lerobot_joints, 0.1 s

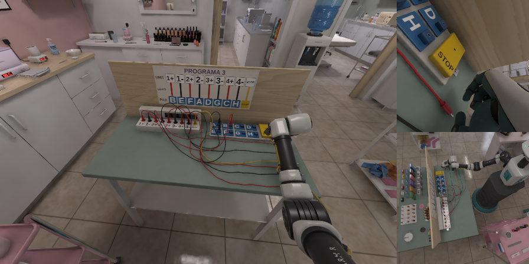R joints 45 23 71 -2 -73 -5, 624 -498 40, -7 -37 -93, 98 -19 1, 10, tips 18 29 106, 17 65 108, 6 43 75, -10 41 66, -22 39 60. Torso joints 244. Base. Head -6 35. Camera 142 -13 567, 74 -8 -67, -10 -99 1
{"j1.pos": 45.3, "j2.pos": 23.0, "j3.pos": 71.2, "j4.pos": -1.5, "j5.pos": -72.8, "j6.pos": -4.7, "grip.pos": 10, "thumb_x.pos": 17.7, "thumb_y.pos": 28.9, "thumb_z.pos": 106.2, "index_x.pos": 17.5, "index_y.pos": 64.8, "index_z.pos": 108.0, "middle_x.pos": 6.3, "middle_y.pos": 43.1, "middle_z.pos": 74.5, "ring_x.pos": -10.1, "ring_y.pos": 40.7, "ring_z.pos": 66.1, "little_x.pos": -21.5, "little_y.pos": 39.0, "little_z.pos": 59.7, "t1.pos": 244.0, "forward.pos": 0.0, "left.pos": 0.0, "turn_left.pos": 0.0, "pan.pos": -5.8, "tilt.pos": 34.6}

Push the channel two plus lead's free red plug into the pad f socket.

{"j1.pos": 45.5, "j2.pos": 22.2, "j3.pos": 69.6, "j4.pos": -3.3, "j5.pos": -72.0, "j6.pos": -3.0, "grip.pos": 11, "thumb_x.pos": 17.7, "thumb_y.pos": 28.8, "thumb_z.pos": 106.2, "index_x.pos": 17.3, "index_y.pos": 64.5, "index_z.pos": 107.9, "middle_x.pos": 6.3, "middle_y.pos": 43.2, "middle_z.pos": 74.8, "ring_x.pos": -10.2, "ring_y.pos": 40.7, "ring_z.pos": 66.2, "little_x.pos": -20.7, "little_y.pos": 39.1, "little_z.pos": 59.2, "t1.pos": 244.0, "forward.pos": 0.0, "left.pos": 0.0, "turn_left.pos": 0.0, "pan.pos": -5.8, "tilt.pos": 34.6}
